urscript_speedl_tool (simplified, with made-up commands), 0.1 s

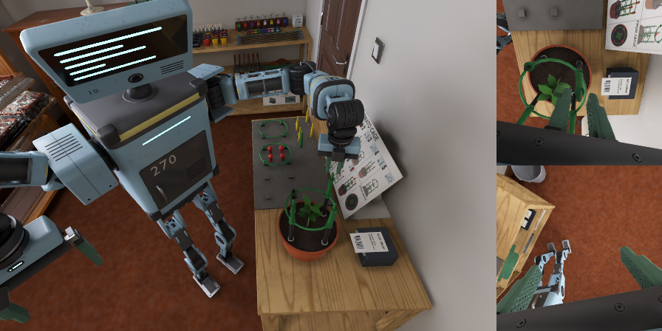R -348 415 152, 2 100 -2, -70 0 -72, 110. L 216 611 551, 0 100 0, 97 0 -24, 22. Base. Camera 973, -6 72 69, 100 9 0

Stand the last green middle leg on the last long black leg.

right: speedl(in_tool([0.000, 0.000, 0.000, 0.00, 0.00, 0.00]), a=5)
right: rq_move(0)
left: speedl(in_tool([0.185, -0.052, -0.056, 0.00, 0.00, 0.00]), a=5)
left: rq_move(203)
set_base([0.000, 0.000, 0.00])
